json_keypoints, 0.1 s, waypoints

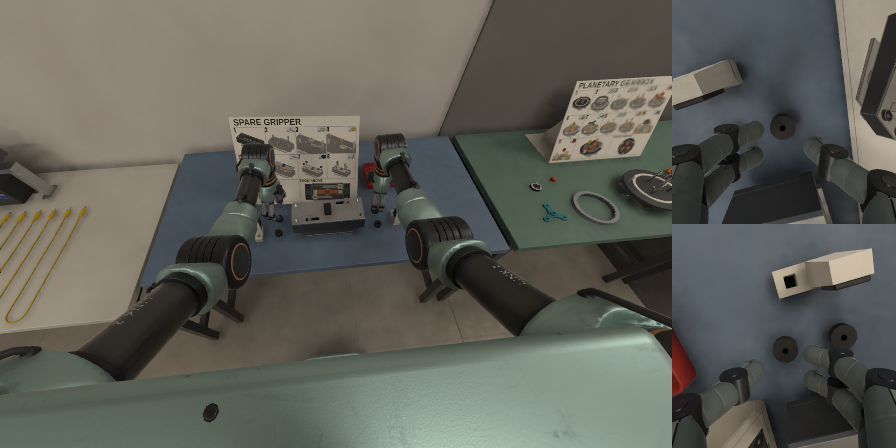R 637 -203 858, -1 0 -100, -98 22 1, 31, tips 0 -25 146, 12 24 147, -12 24 147. L 634 146 858, 0 0 -100, 94 -35 -1, 31, tips 0 24 145, 12 -24 146, -12 -24 146. Base. Camera 126 -8 1530, 54 -5 -84, -10 -100 0
{"right": {"points": [638.0, -202.8, 978.0, 662.4, -208.3, 857.8, 612.2, -197.0, 858.2], "thumb": [0.0, -25.0, 145.7], "index": [11.5, 23.7, 146.6], "middle": [-11.5, 23.6, 146.7]}, "left": {"points": [634.2, 145.2, 977.6, 657.6, 136.7, 857.4, 609.8, 154.5, 857.7], "thumb": [0.0, 24.3, 144.8], "index": [11.5, -23.9, 146.2], "middle": [-11.5, -23.8, 146.2]}, "base": [0.0, 0.0, 0.000]}

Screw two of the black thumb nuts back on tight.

{"right": {"points": [636.6, -202.5, 961.0, 661.5, -206.9, 841.0, 612.1, -198.1, 840.9], "thumb": [0.0, -24.9, 145.7], "index": [11.5, 22.8, 146.4], "middle": [-11.5, 22.7, 146.6]}, "left": {"points": [633.9, 145.1, 959.8, 658.2, 136.4, 839.8, 609.9, 154.4, 839.8], "thumb": [0.0, 24.0, 144.8], "index": [11.5, -23.8, 146.1], "middle": [-11.5, -24.0, 146.1]}}
